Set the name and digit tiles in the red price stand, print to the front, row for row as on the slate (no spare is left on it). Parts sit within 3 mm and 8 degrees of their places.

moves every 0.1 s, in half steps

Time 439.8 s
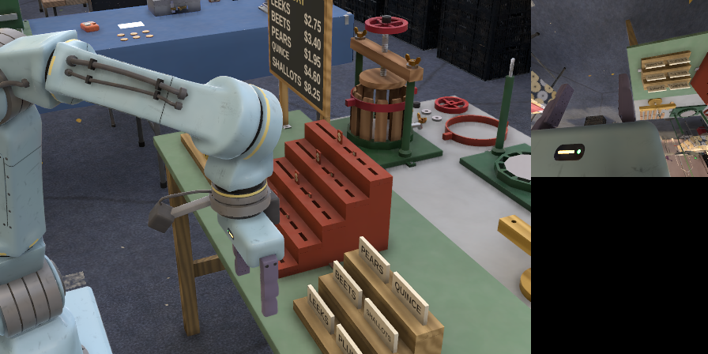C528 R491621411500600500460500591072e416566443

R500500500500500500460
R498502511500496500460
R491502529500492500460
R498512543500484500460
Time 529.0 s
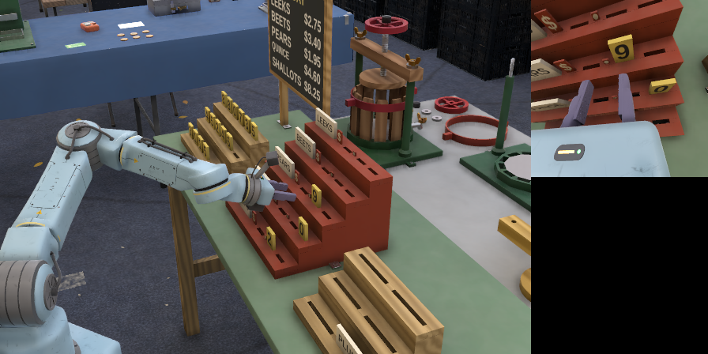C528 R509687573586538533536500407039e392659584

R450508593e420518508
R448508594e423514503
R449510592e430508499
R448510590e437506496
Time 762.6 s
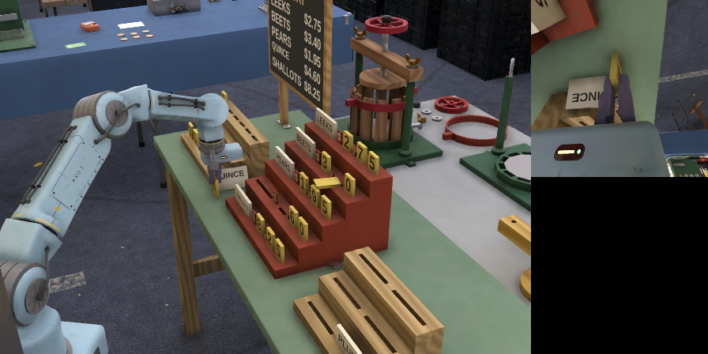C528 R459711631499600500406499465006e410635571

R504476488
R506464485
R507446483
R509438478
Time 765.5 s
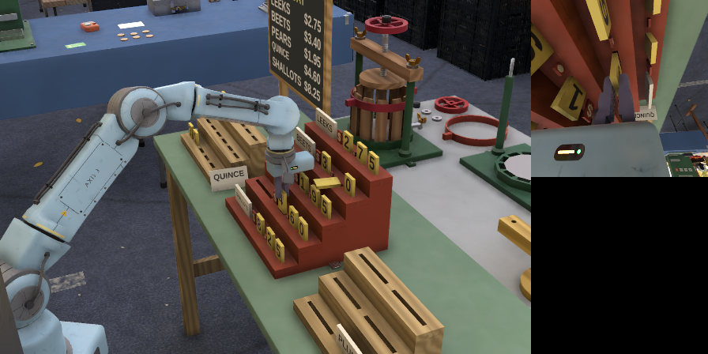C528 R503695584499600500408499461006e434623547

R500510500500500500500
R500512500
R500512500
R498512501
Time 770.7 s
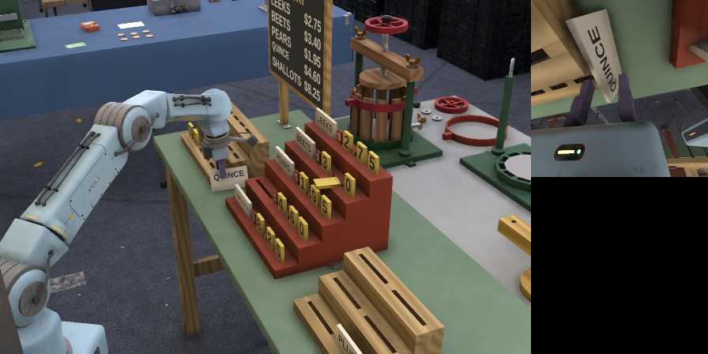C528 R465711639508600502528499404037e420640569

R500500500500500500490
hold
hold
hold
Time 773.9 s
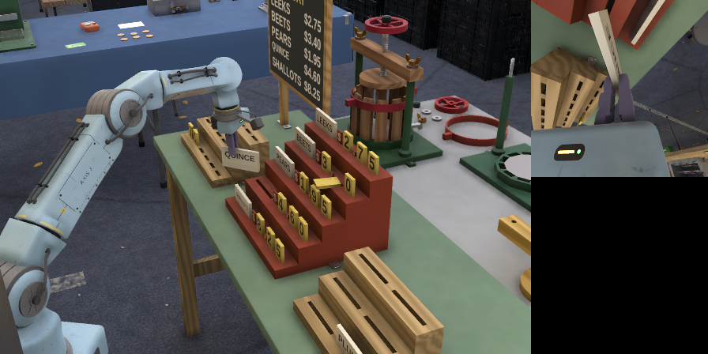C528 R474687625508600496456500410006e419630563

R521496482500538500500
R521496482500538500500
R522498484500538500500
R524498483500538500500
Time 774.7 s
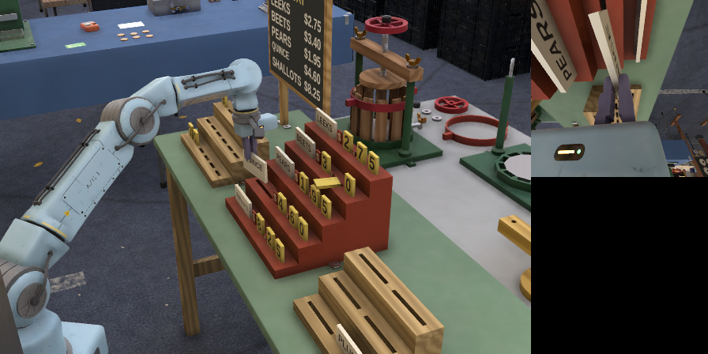C528 R485686618504600492416499446006e426635563

R534518482500532500500
R529526486500524500500
R517524494500512500500
R506516498500504500500
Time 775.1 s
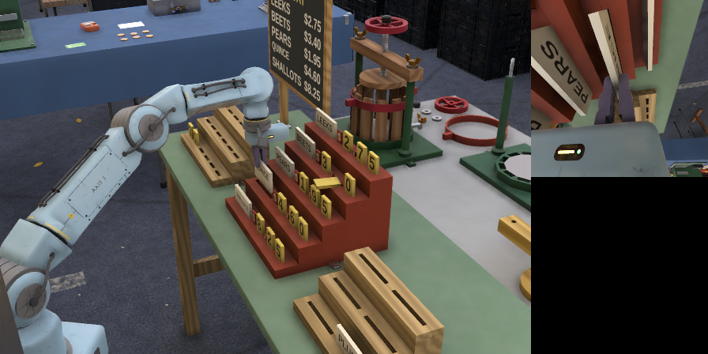C528 R490691615503600491407499462006e430639562

hold
R500504500
hold
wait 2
R500504500
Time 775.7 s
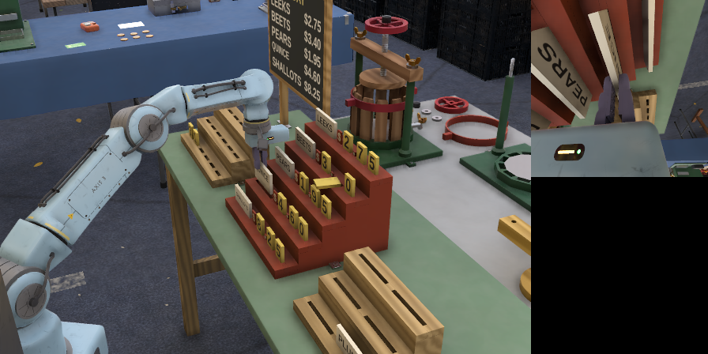C528 R490692615503600491407499463006e430639563

R502508499
R502512499
R500512500502498499500
R501510502
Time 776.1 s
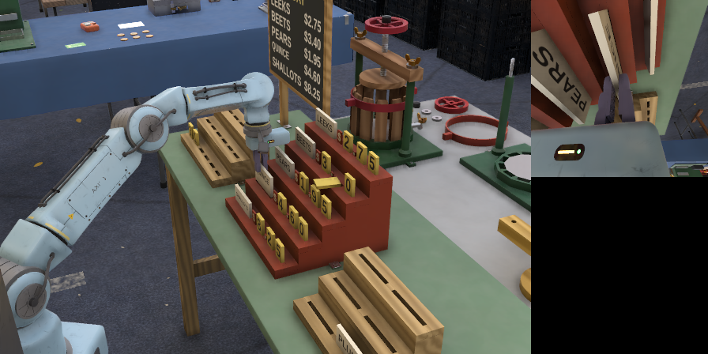C528 R491694615503600492408499462006e430639563

R501510502
R500512500
R500512500
R500510500
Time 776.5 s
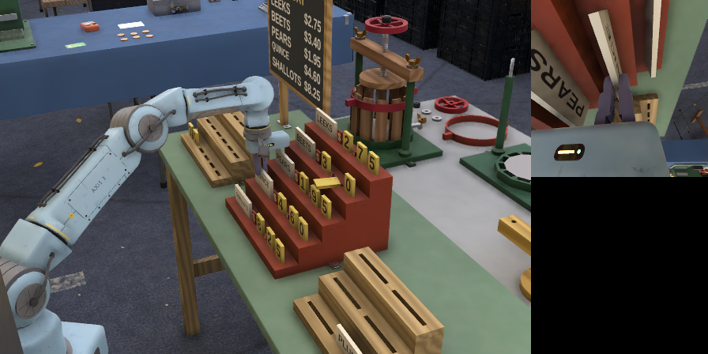C528 R491696615503600492408500462006e430639563

R500510500
R500506500
hold
hold
R500500500501500502510
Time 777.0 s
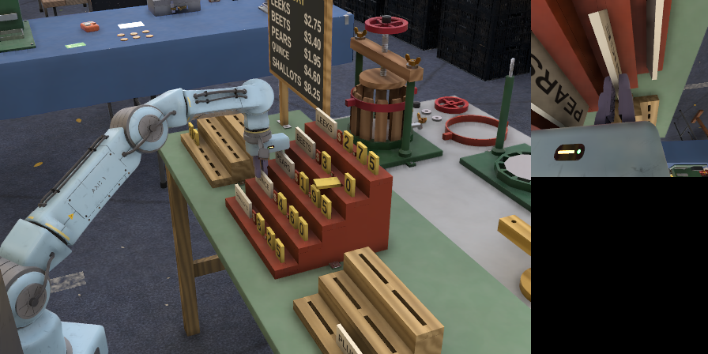C528 R491698615503600492408500462006e430640563

R500500500501500502507
hold
hold
hold
hold
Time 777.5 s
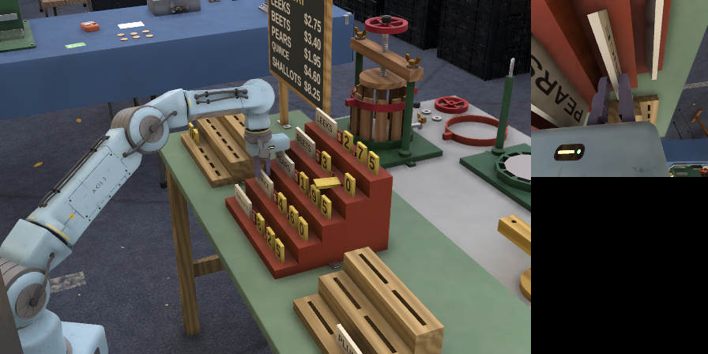C528 R491698615502600492408499462013e430640563

R497480499
R494460496499500498500
R494446483498496494500e477466495
R495446468494490489500
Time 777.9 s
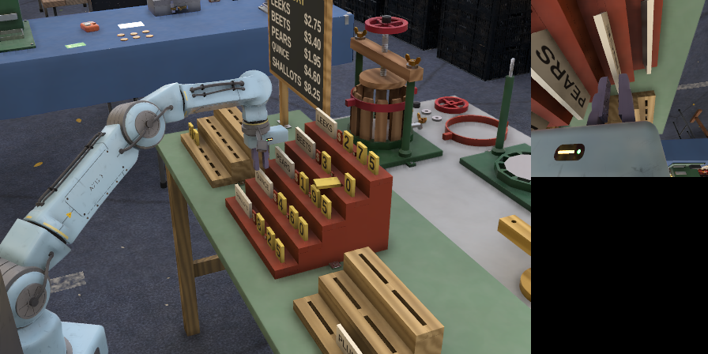C528 R490692614503600492408500461013e428636562

R498456452490482482500
R501470442487478479533
R509480446486476477500
R516482454485474475500
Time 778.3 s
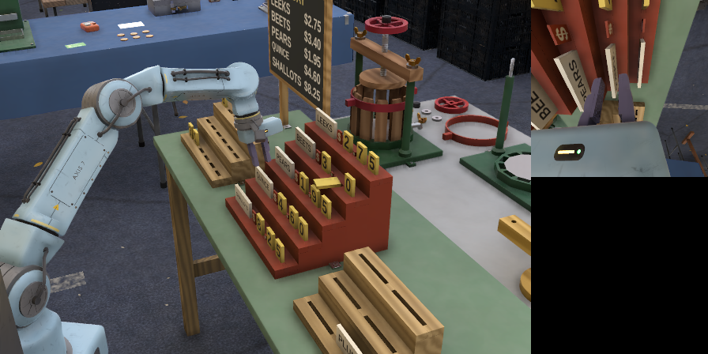C528 R491683602521597485416510446028e418622558

R521484461485474474500
R522484467486474473500
R526486472487474475500
R529486473485474475500
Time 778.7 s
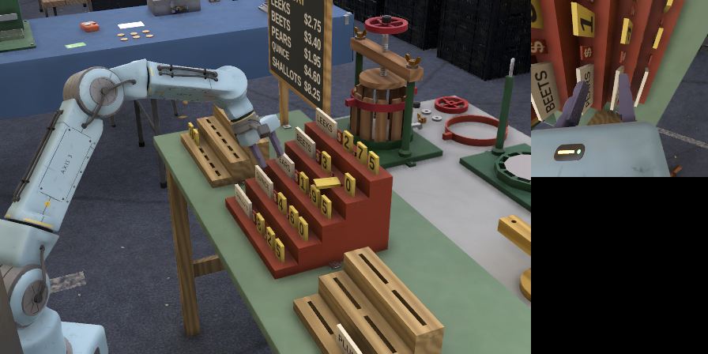C528 R496680595542589482431518430046e411616556

R530488477485474475500
R530488477487476475500
R530488477487476475500
R530488477485474474500
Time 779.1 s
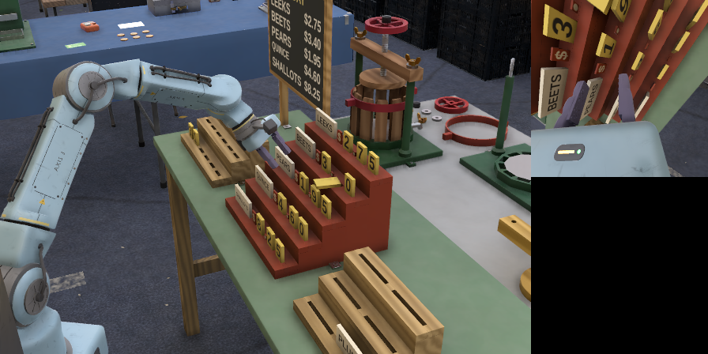C528 R502677590561577483450521416046e407613554

R533488478485474474500
R533488478487476475500
R532488476487476475500
R534490476485474475500
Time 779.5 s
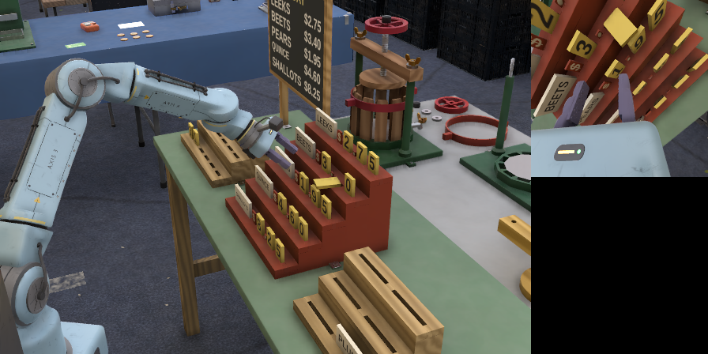C528 R509675585576564488469520407046e402612555

R535492478485474475500
R536492475487474475500
R536494477487474475500
R538494476485476475500
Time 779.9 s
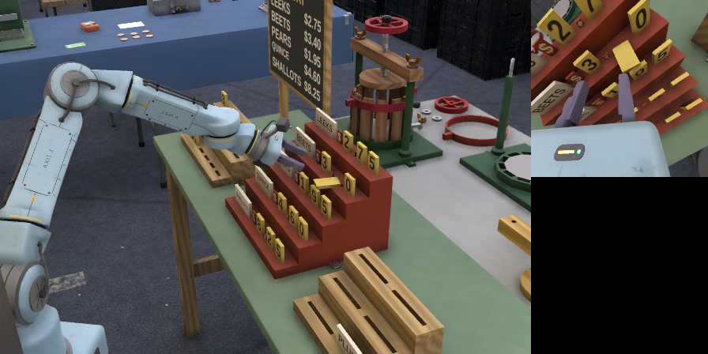C528 R517673579589547500493513401046e399618562

R541498473485474474500
R541500471487474475500e505604570
R538508476488478479500e521592550
R536514475490482482500e529584536
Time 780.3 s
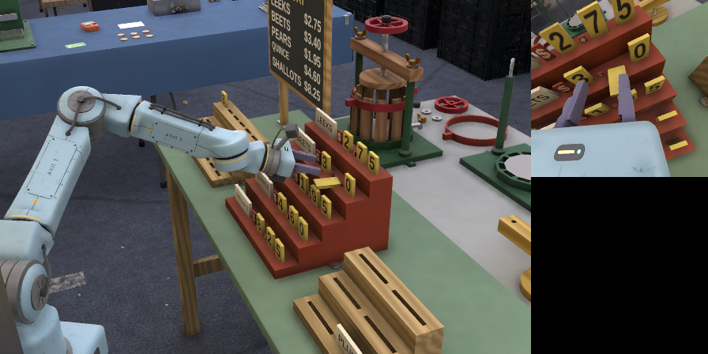C528 R525673574594533512511504401046e399637576

R521518488494490489500e520558523
R507514496
R499508498
hold
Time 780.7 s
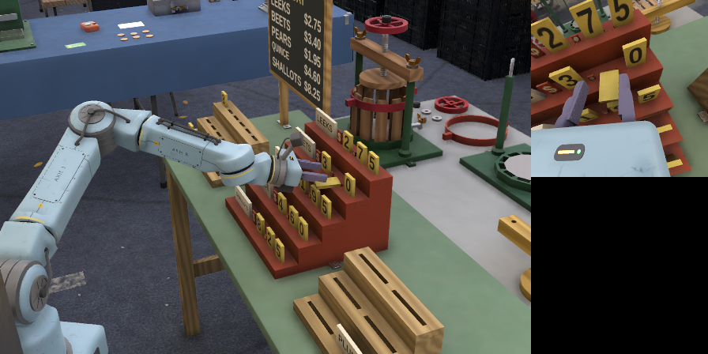C528 R529676572595527516517500401046e402645579

hold
hold
R503508501500498500500
R503516501
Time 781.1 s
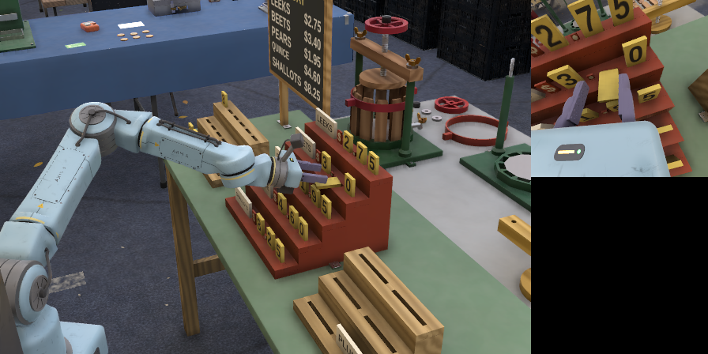C528 R529677572595527517518500402046e402646579

R503522501
R501520502
R501516504
R499512504499500498500
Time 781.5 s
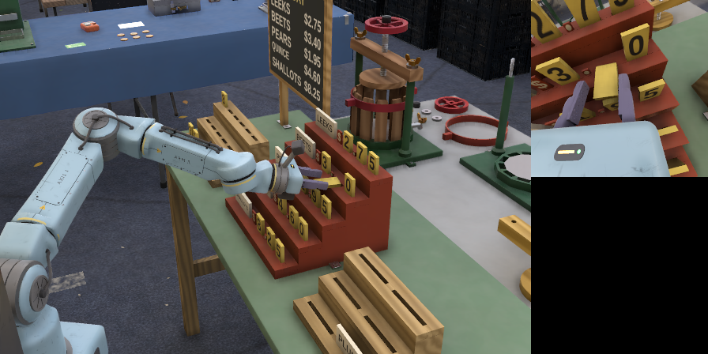C528 R529681572595527517518500402046e403650580

R498508507
R498504507
hold
hold
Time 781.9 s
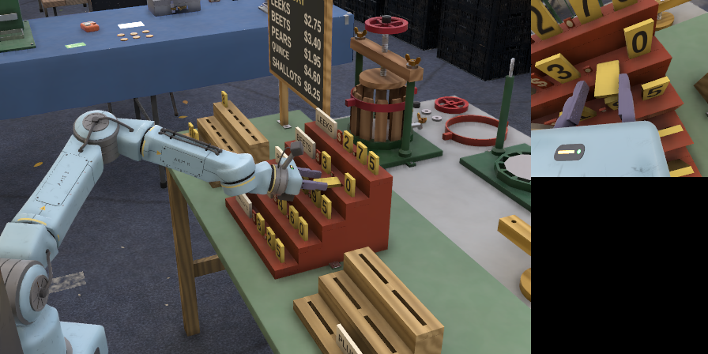C528 R529682573595526517518499402046e402652581

R500500500500500500460
R500500500500500500460
R500500500500500500460
R500500500500500500463
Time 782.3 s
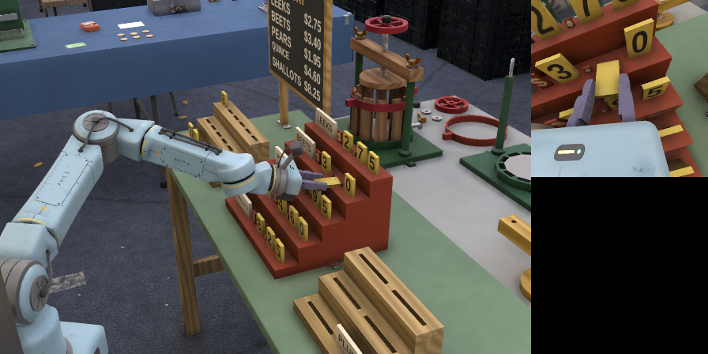C528 R529682573595526517518499402034e402652581

hold
hold
hold
hold
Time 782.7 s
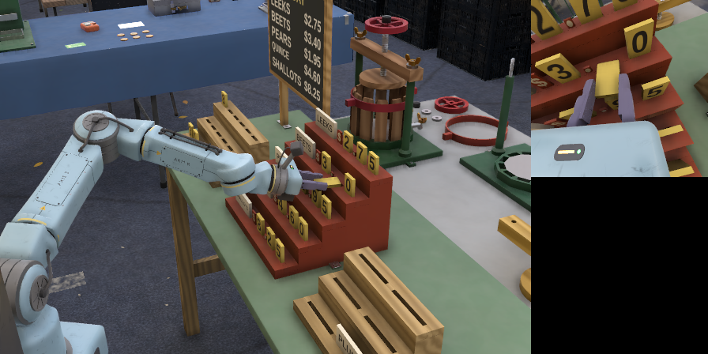C528 R529682573595526517518499402033e402652581

R500488500
R499476498501500502500
R492460488498498507500
R481452475496496512500
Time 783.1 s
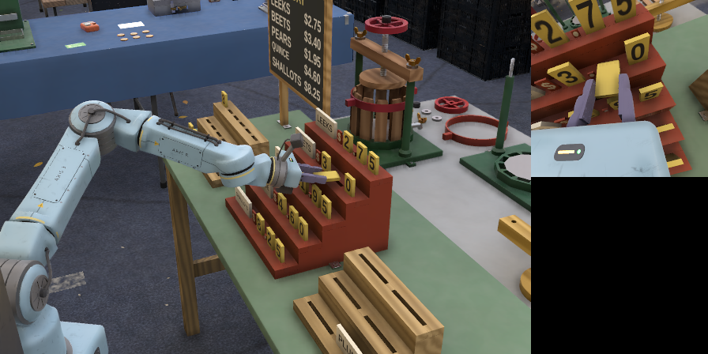C528 R528676572594529518519499402033e402645579

R469462458493496522500
R463486447490496531500
R465500448488494534500
R470506455490494531500
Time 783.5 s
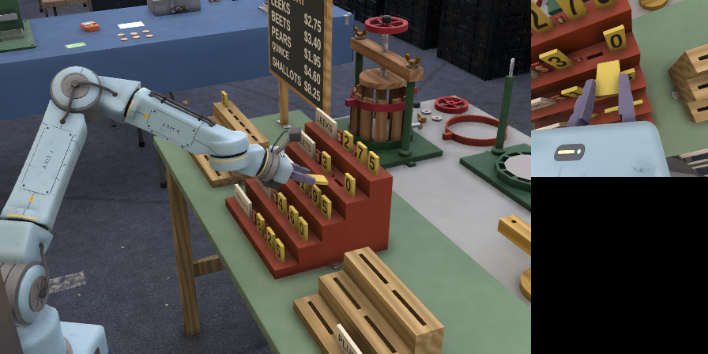C528 R521672562586547518523496403033e401620563

R477508464488496527500e516422418
R483510468489496525500e516446435
R486512473491494524500e513472464
R486516471490494527500e512492485
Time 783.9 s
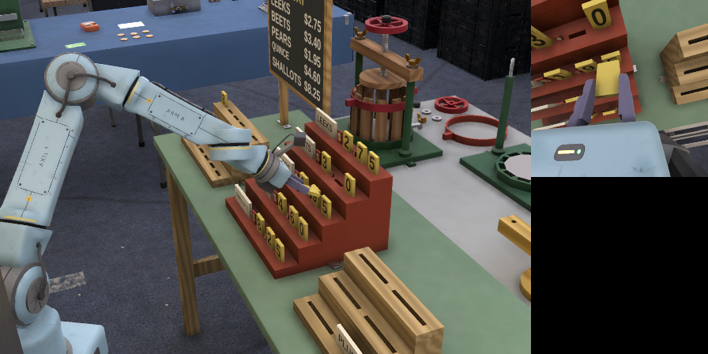C528 R516675554573566517528494404033e404608550

R484522465488494532500
R483526463486494534500
R483528463486494534500
R486526465486494534500
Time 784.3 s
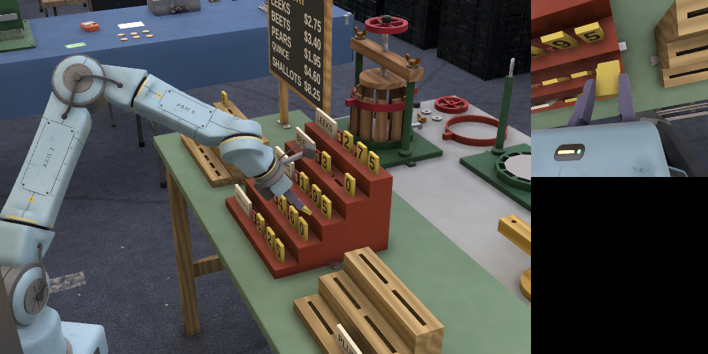C528 R513680547554583512534492406033e408609549

R486528465487494536500
R486528467486494534500
R486526467488494534500
R486528467488494534500
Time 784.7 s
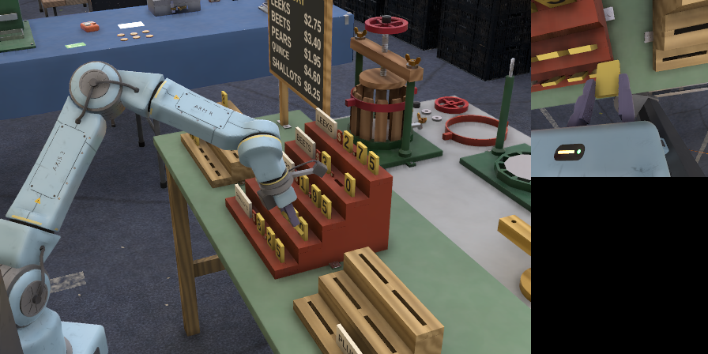C528 R510686539530595505541492409033e417612549

R488528464488494534500
R486530467486492534500
R486530467486492534500
R487532468486494534500
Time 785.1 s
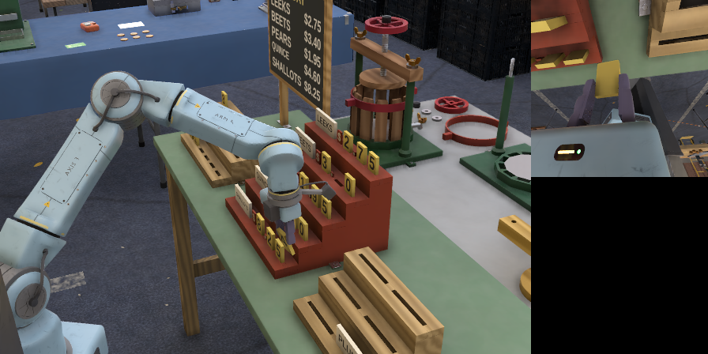C528 R507693531505600496547495412033e426617547

R489532468488494534500
R491540469488494534500
R493550473488494534500
R496556482491496524500
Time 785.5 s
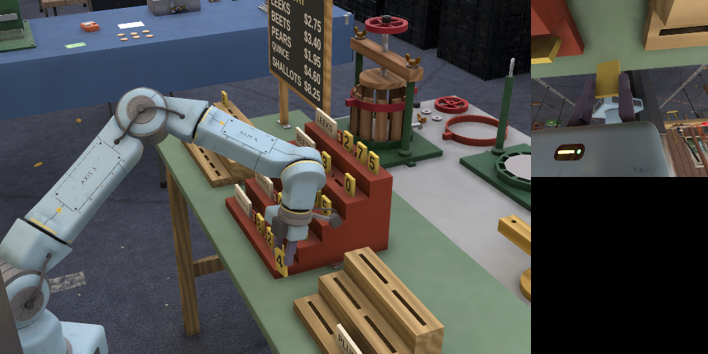C528 R505702525480597487552499415033e438625546

R497558491496498512500
R499546498
R500526500
R500510500
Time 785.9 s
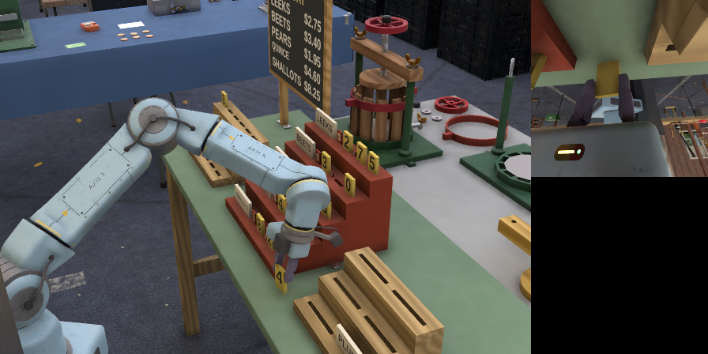C528 R505710524477596486552500415033e442631547

hold
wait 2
R500500500
R498504501
R497508499502498499500
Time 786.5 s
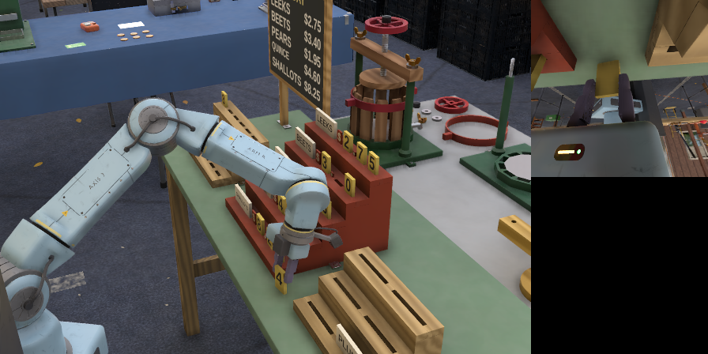C528 R504711525478597486553500415033e442631547

R497510499
R499508498
hold
R500502500
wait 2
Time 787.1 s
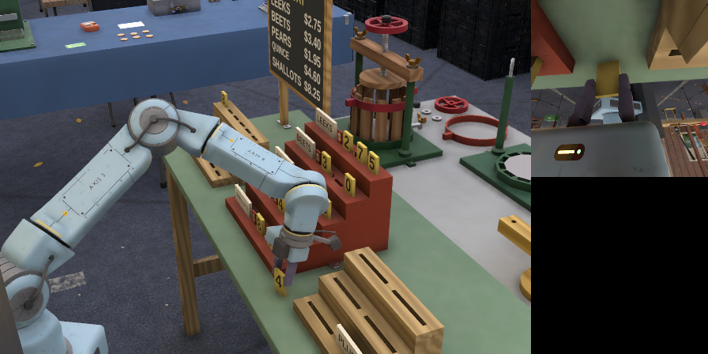C528 R504712524478597487553501415033e442632547

R500500500501500502510
R500500500500500500507
R500500500
hold
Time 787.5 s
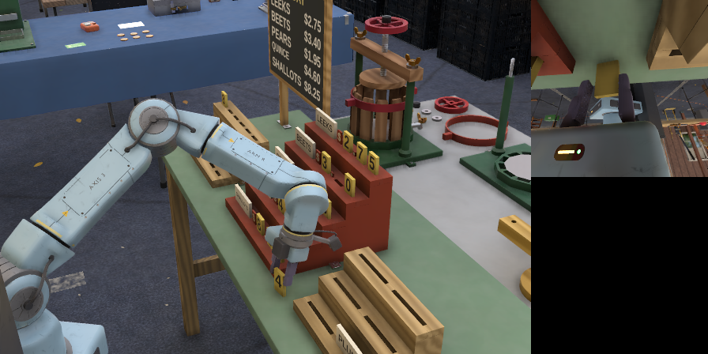C528 R504712524478597487553501415040e442632547

R502500499500500500506
R504500494
R506500492
hold
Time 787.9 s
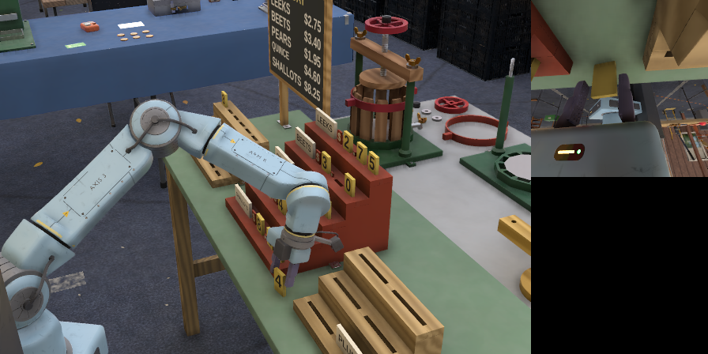C528 R505712523478597487553501415046e443632547

hold
hold
hold
R499476498
R499452498
